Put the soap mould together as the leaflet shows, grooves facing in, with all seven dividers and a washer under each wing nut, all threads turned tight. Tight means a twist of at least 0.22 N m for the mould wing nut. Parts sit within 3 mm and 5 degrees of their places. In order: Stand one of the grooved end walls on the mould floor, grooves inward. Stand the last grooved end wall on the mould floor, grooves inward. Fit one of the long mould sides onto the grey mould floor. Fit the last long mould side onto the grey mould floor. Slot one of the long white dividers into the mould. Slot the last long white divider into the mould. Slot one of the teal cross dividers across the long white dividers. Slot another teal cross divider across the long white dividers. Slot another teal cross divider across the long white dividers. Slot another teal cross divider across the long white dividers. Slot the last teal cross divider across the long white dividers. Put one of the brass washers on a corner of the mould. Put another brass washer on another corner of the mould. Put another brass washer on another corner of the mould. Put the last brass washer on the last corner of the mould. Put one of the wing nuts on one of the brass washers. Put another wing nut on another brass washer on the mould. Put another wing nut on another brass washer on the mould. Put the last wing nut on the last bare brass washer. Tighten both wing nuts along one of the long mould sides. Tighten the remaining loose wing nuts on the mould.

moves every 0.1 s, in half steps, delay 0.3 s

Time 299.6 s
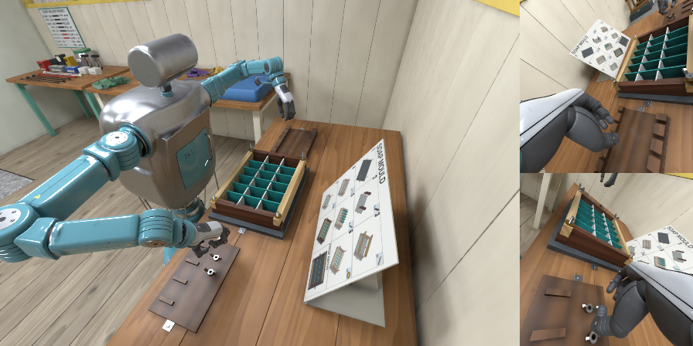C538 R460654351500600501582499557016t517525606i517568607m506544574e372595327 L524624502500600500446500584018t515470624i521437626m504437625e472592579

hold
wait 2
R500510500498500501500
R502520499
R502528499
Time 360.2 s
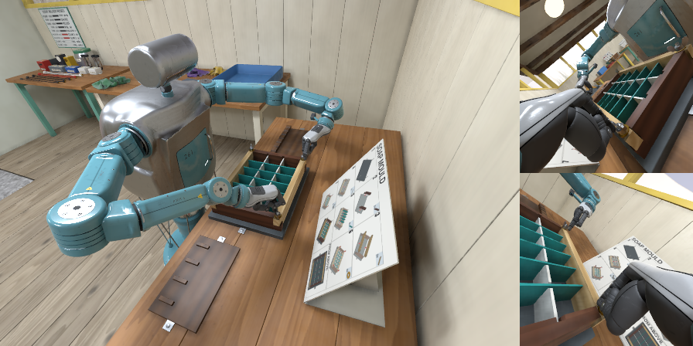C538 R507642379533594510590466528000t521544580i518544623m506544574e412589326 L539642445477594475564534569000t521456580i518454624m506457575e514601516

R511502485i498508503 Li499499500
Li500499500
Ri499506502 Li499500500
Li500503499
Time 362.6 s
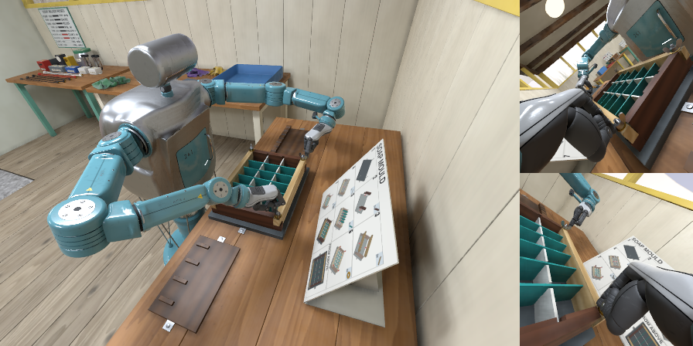C538 R507642378533594510590466528000t521544580i518541622m506544574e411590326 L542642447477594475564534569000t521456580i518459622m506457575e515601514

R507500502i498511505 L481500490i498491504
Ri498513505 Li498489504
Ri497515506
Ri497516506 L490500495i497485506
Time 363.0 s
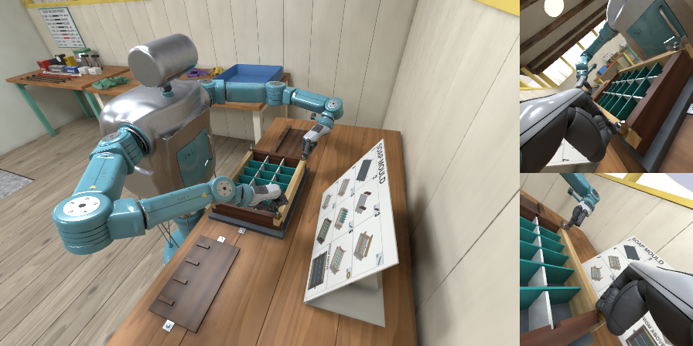C538 R508642379532594510590466528000t521543580i519537620m506544574e413588326 L540642445478594475563534569000t521457580i519461621m506457575e514602515

Ri497518507 Li497483506
Ri497518506 L490500495i496482506
R491500499i496520507 L503500501i496480506
R475500497i496522507 L518500508i496478506
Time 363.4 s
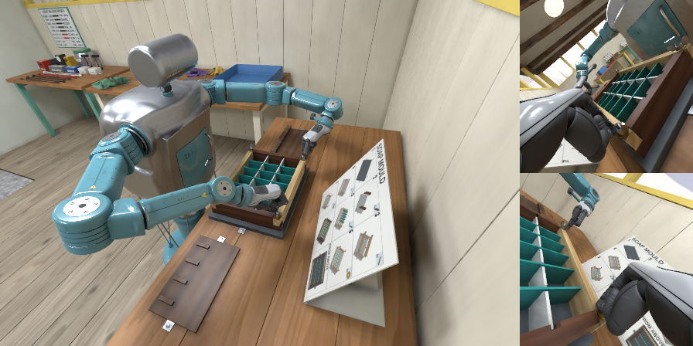C538 R508642379532594510590466528000t521543580i519538620m506544574e413588326 L540642446478594474563534569000t521456580i519461621m506457575e514602515

R480498499i496522505 L517500506
R496498501i497516503 L506500500
R508498505i498513502 L497500493i500503499
R515498507i498511501 L492500490i501507499
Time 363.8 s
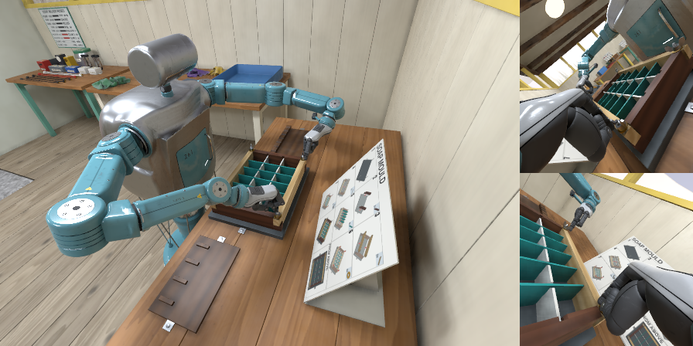C538 R504643378533594510590466528000t521544580i516553626m506544574e409589325 L543642447477594475564534569000t521456580i515442627m506457575e515602512

R517496506i498510502 L490500491i501508498
R520496507i498511502 L489500493i501508498
R521498505 L487500494i500504499
R521498505 L486500497i500503499
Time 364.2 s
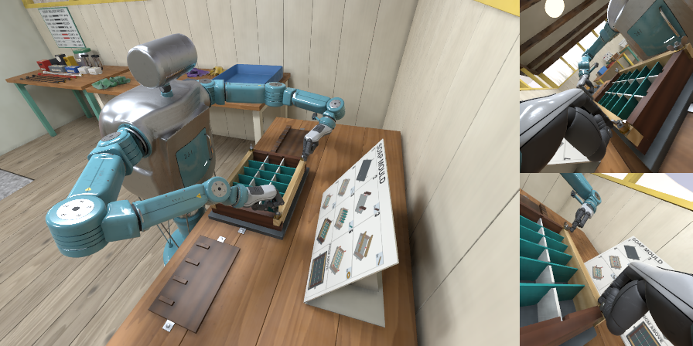C538 R506642379532594510590466528000t521544580i517548625m506544574e411589326 L541642445477594475564534569000t521456580i516446626m506457575e515602513

R518498504i497516504 L489500500i500501500
R518498502i497519504 L494502500i500501500
Ri497520505 L498502501
R512498498i497521505 Li500503499
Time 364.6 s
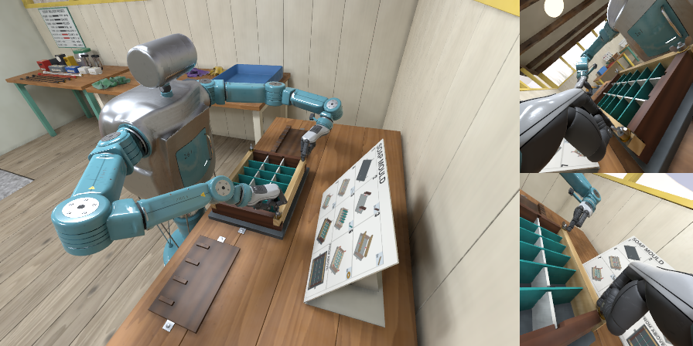C538 R508642380532594510590466528000t521543580i518543623m506544574e413589326 L538642444477594475564534569000t521456580i517449625m506457575e514602515

R512498498i497521505
Ri496522505
Ri496523505
hold
Ri496524505 Li500502499
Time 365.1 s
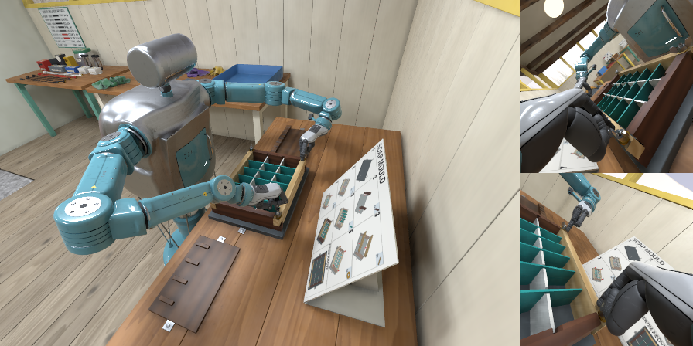C538 R508642380532594510590466528000t521543581i518543623m506544574e414589327 L538642444477594475564534569000t521456580i517451625m506457575e514602516

Ri496522505 L501502504
Ri496523505 L497504510
L495500515i500501500
L499484509
Ri496524505 L507472512
L515480539i500498501e498482524
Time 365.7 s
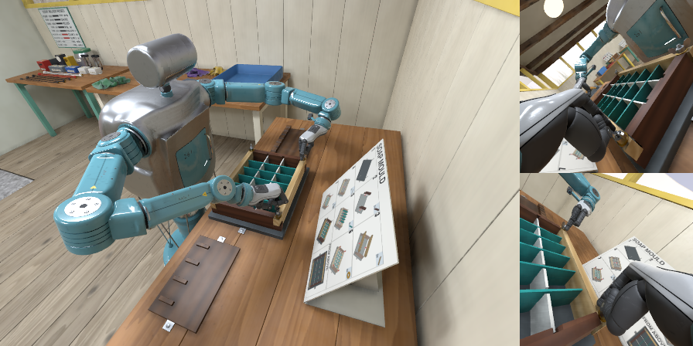C538 R508642380532594510590466528000t521543581i518544623m506544574e414589326 L537642445477594475564534569000t521456580i518454624m506457575e514602518

Ri496525505 L517502558
L513526540
Ri496526505 L509534512
Ri496526505 L512528498
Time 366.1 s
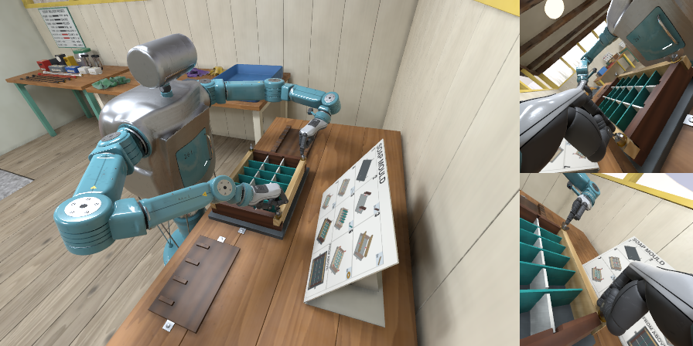C538 R508642380532594510590466528000t521543581i518544623m506544574e414589326 L538638452477594474564534569000t521456580i518453624m506457575e514600523

Ri496527505 L519520495i500504499
L524508489
Ri496528505 L525508486i500509497
L523508487
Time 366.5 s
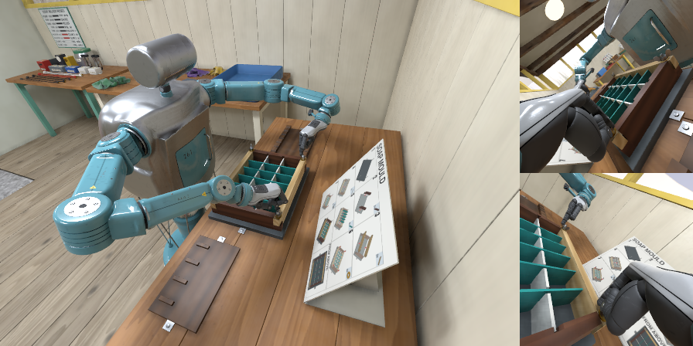C538 R508642380532594510590466528000t521544580i518546624m506544574e414589326 L539641454476594475564535568000t521456580i517446626m506457575e514602522

Ri496526504 Li500508497
Ri497521503 Li500509497
Ri501494499 Li501510497
Ri502482497 Li501511496
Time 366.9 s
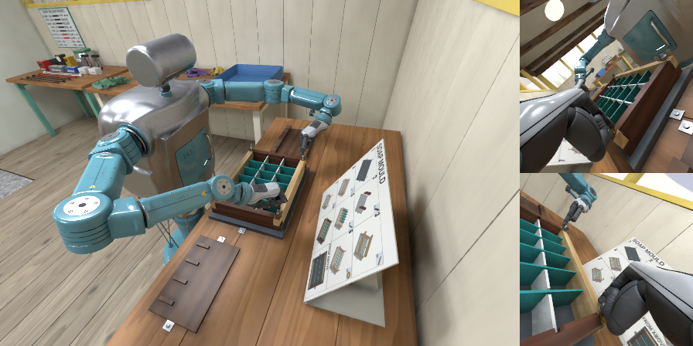C538 R509641380533594510590465528000t521544580i515565628m506544574e414589327 L539641453475594475565535568000t521456580i517448626m506457575e514602519

Ri502482497 L512494498
Ri502488498 L497480503
L485476501
Ri501495499 L482482496i501510496
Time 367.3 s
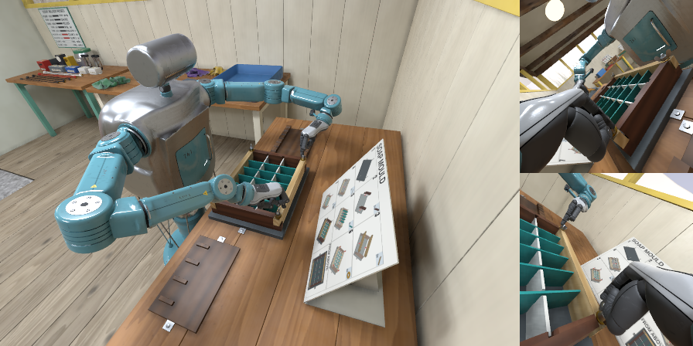C538 R509642380533594510590466528000t521544580i516555626m506544574e415589327 L539641453476594475564535568000t521456580i518448626m506457575e514602520

Ri501494498 L485508495i501508497
Ri501493498 L493530494i499497502
Ri500494498 L497528499i499494503e499506498
Li499497501
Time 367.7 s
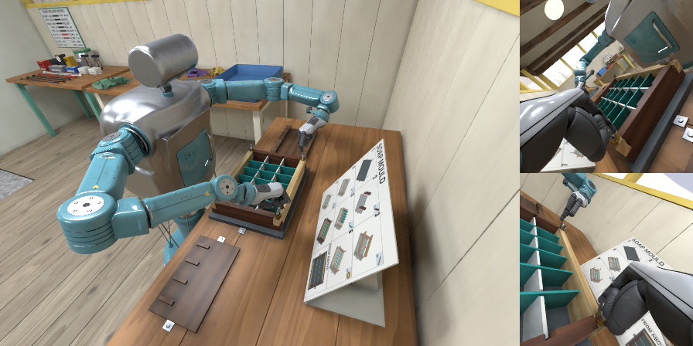C538 R510642380533594510590466528000t521544580i517552626m506544574e415589327 L537639453477594475564534569000t521456580i518459622m506457575e513601526

Ri501493498 L500500500i500498501
Li500498501
Ri501492497
Ri501491497 L503500501
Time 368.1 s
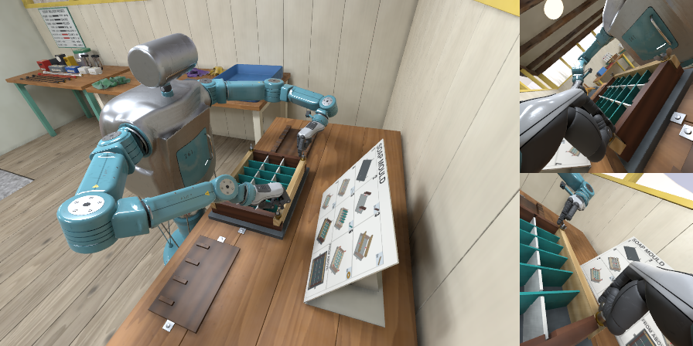C538 R510642380533594510590466528000t521544580i517552626m506544574e415588327 L536642453477594474564534569000t521456580i518454624m506457575e513602525

L508500504
Ri501493498 L512500504
Ri501493497 L514500503
L513498501
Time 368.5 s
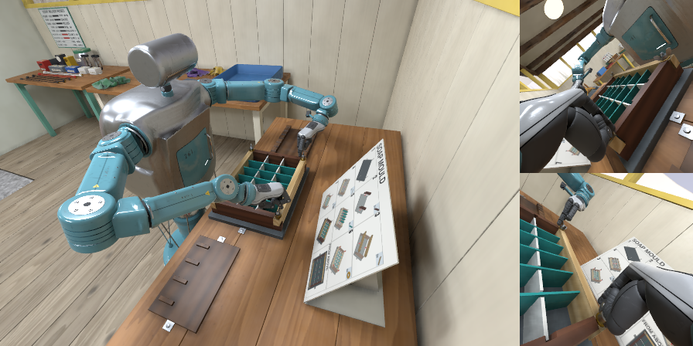C538 R510642380533594510589466528000t521544580i517549625m506544574e415589327 L537643453477594475564534569000t521456580i518452625m506457575e513602525

Ri501493498 L515498499
Ri501495498 L514498497
Ri501494498 L513498495i500504499
hold
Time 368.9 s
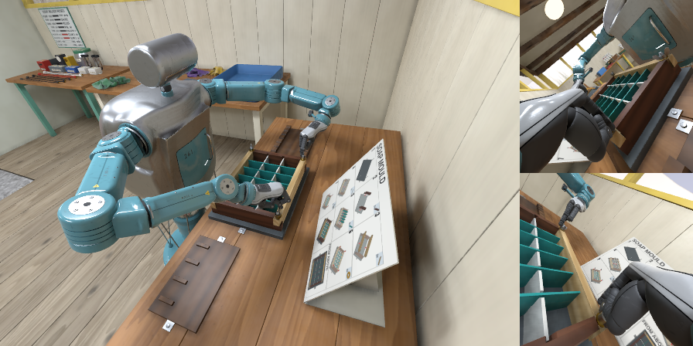C538 R510642380533594510589466528000t521544580i517548624m506544574e415589327 L539643454476594475564535569000t521456580i517449626m506457575e514602522

Ri501492497 Li500506498
Ri501491497
L509498496i500507498
L501498497i500507497
L489496500i500508497
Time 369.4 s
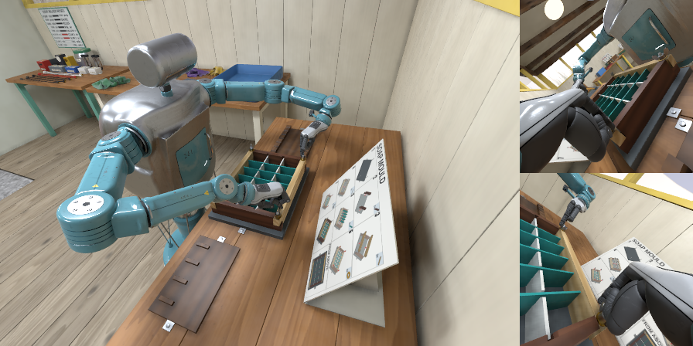C538 R510642380533594510589466528000t521544580i517549625m506544574e415589327 L539643454476594475564534569000t521456580i518449626m506457575e514602521

L492496501
L501496502i500504499
L508498499i500503499
L510498498i500502499
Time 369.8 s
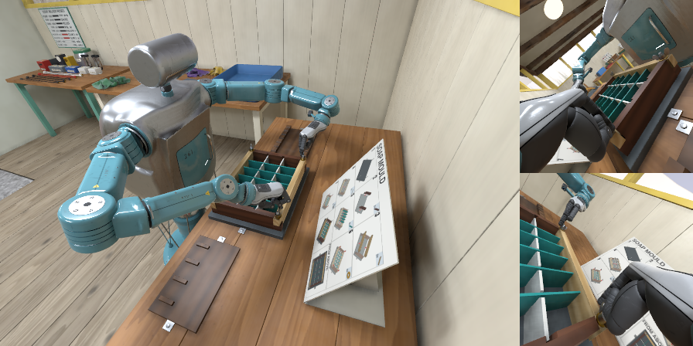C538 R510642380533594510589466528000t521544580i517547624m506544574e415589327 L538642454477594475564534569000t521456580i518455623m506457575e513602525

L513498495
L514498492i500503499
L515498490
L517498489
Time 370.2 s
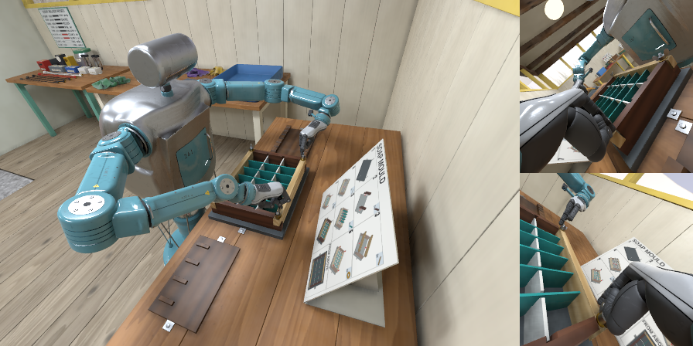C538 R510642380533594510589465528000t521544580i517548624m506544574e415589327 L539642455476594475564535569000t521456580i517453624m506457575e513602523

Ri501494498 L517498487
L517496487
Ri501495498 L517496487i500502499
Ri501496498
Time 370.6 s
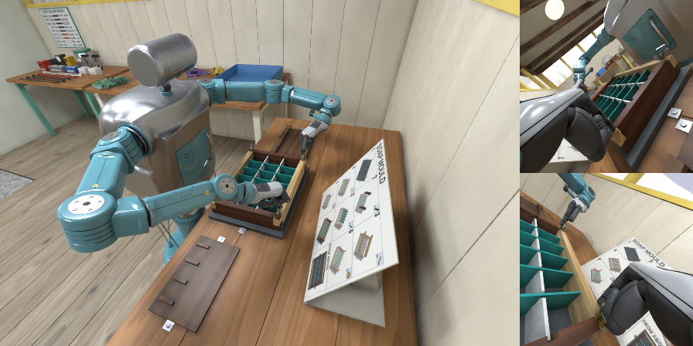C538 R510642381533594510589465529000t521544580i517546624m506544574e415589327 L540642454476594475564535569000t521456580i517454624m506457575e514602520

Ri500497499
Ri500498499
Ri500499499
Ri500501500
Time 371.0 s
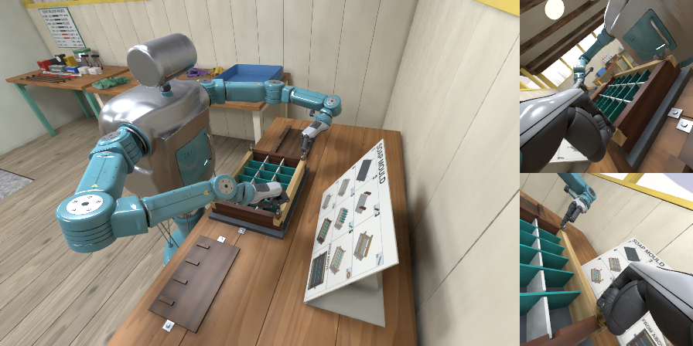C538 R509642380533594510589466528000t521544580i518543623m506544574e415589327 L540642454475594476564534569000t521456580i518455624m506457575e514602520

Ri499502501 Li499500500
R498504490 L510498492
R484504487i499503501 L497500497
R477498485 L485496501i499499500
R482482486i500499500 L485478501i499498501
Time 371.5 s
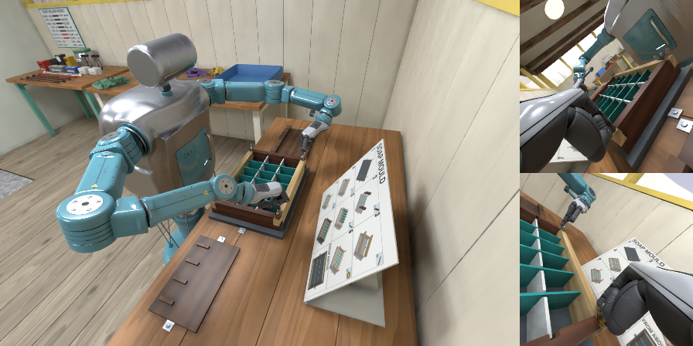C538 R509642380533594510590466528000t521544580i518544623m506544574e414589327 L540642454476594476564534569000t521456580i518455624m506457575e514602520

R483460478498500501500 L493458509500494500500e498476529
R474440460497498499500i501493498 L499442530500484500500
R463438452500492500500i500501500 L505442558500472500500i500498501
R455446442500490500500 L509446580500464500500
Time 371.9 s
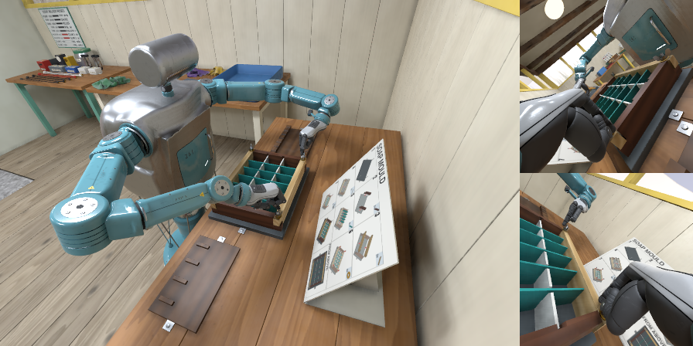C538 R506640379532594510590466529000t521544580i517549625m506544574e409587326 L538640454477594474563534569000t521456580i517454624m506457575e513600526

R449452434500490500500 L510452588500460500500
R449458432500488500500i500502501 L509456586498458501500
R453462438501488502500i500502501 L508460578498462501500e448480584
R463470452501490502500 L505470560501472502500
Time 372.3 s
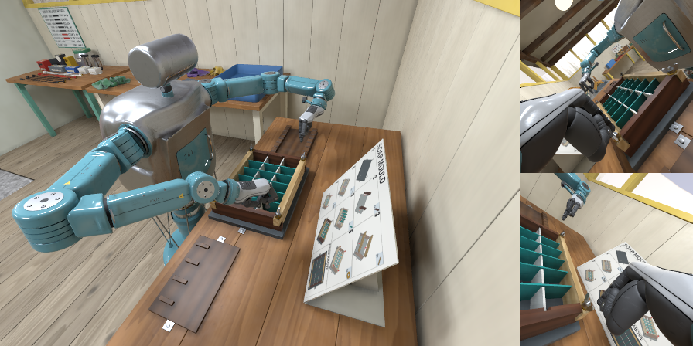C538 R498628368533594512588466533000t521544580i518545624m506544574e394583324 L539628467483594471548534581000t521456580i517452625m506457575e507596545

R475480469 L504482539501482502500
R490492485 L502494516
R498498494 L500498506500498500500
R499500498500498500500 L500500500
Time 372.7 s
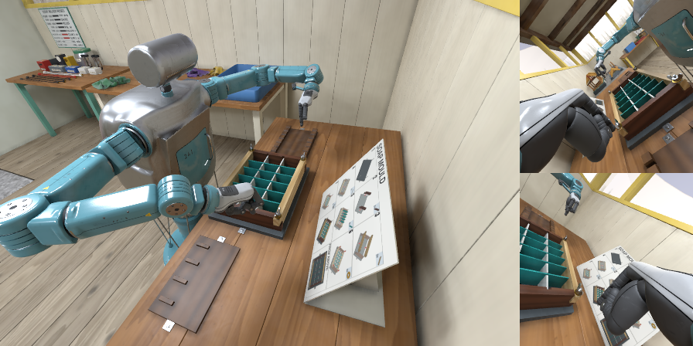C538 R489621357532594514585465539000t521544580i518547624m506544574e384587325 L541621481491594467526534590000t521456580i518453624m506457575e498593558

hold
R500500500500500500500
hold
hold
